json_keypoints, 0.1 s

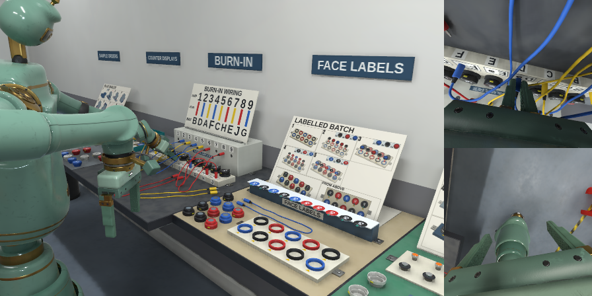R 283 -370 157, -1 0 -100, -54 -84 0, 110. L 573 378 48, 67 26 -69, -35 94 0, 11. Base. Camera 227 -1131 528, 34 90 -28, 93 -36 -1
{"right": {"points": [283.6, -370.4, 277.3, 317.6, -315.0, 157.4, 247.9, -424.7, 157.3]}, "left": {"points": [492.3, 346.9, 130.9, 567.8, 391.8, 47.8, 578.5, 363.2, 47.7]}, "base": [0.0, 0.0, 0.000]}

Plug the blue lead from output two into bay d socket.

{"right": {"points": [285.1, -369.7, 277.0, 318.9, -314.3, 157.0, 249.1, -424.0, 157.1]}, "left": {"points": [493.5, 347.5, 115.9, 569.9, 386.9, 31.5, 576.9, 368.1, 31.5]}, "base": [0.1, 0.0, 0.000]}
